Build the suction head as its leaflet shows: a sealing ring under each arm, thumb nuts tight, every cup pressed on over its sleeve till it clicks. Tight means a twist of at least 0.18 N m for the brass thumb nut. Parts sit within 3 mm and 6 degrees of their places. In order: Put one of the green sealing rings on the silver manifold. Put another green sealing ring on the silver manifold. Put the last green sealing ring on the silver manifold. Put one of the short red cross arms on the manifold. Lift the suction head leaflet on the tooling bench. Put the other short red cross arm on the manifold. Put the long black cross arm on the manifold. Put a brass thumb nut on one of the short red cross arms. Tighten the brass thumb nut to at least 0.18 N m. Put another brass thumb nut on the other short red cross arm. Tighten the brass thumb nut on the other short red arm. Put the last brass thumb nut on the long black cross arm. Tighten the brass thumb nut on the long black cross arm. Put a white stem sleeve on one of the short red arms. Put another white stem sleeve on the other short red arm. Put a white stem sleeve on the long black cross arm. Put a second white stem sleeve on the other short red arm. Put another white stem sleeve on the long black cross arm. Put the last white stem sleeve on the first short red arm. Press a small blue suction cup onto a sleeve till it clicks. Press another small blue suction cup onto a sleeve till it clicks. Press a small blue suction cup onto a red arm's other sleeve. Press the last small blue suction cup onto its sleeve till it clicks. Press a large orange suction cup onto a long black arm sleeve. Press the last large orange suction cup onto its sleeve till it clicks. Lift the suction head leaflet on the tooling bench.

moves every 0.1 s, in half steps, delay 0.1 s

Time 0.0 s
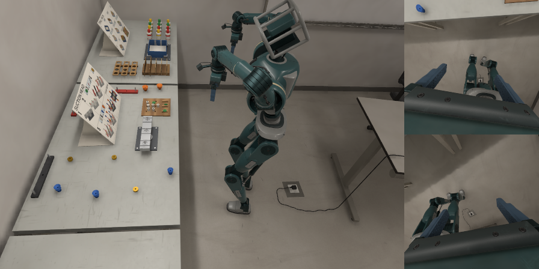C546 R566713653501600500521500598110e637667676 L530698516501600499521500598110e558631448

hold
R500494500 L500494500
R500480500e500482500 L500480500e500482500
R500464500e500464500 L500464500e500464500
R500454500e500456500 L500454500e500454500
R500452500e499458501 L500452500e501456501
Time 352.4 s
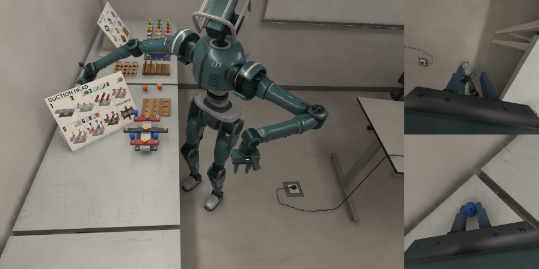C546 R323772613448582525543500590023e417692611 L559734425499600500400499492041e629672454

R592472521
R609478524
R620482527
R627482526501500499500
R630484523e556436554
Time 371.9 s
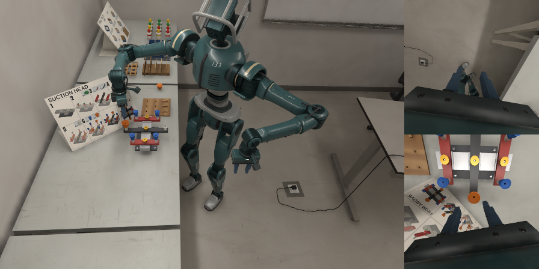C546 R415732508500600500532500405050e410688583 L559734425499600500400499492041e629672454

R497420582e498446575
R498440600e508458596
R500466613e521472612
R501488620
R505506624 L500500500
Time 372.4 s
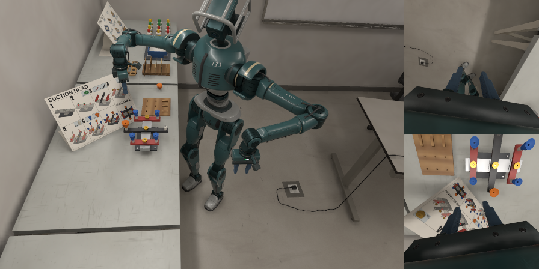C546 R414712534500600499532499405050e412677604 L559734425499600500400499492041e629672454

R510518623
R514530619
R520536616
R524540615
R528542610500500500500
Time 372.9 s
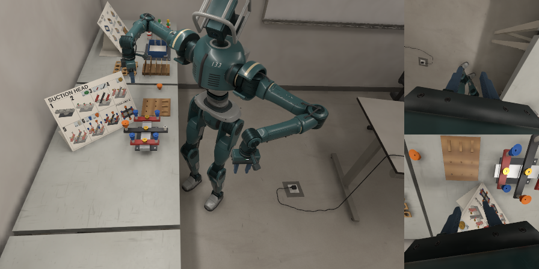C546 R418719566501600500532499405050e431667637 L559734425499600500400499492041e629672454

R534544610
R539546608e626454555
R544548606e626462541
R545550602e620466527
R548552599e610470514
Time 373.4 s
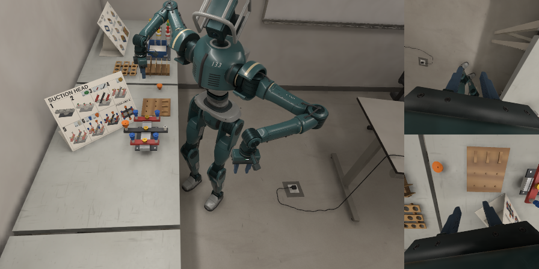C546 R428731595500600499532499405050e464654655 L559734425499600500400499492041e629672454

R551556596500500500500e600476504
R551564591e578472496
R549570584e533452485
R542574574e483446480
R534576559e446462483
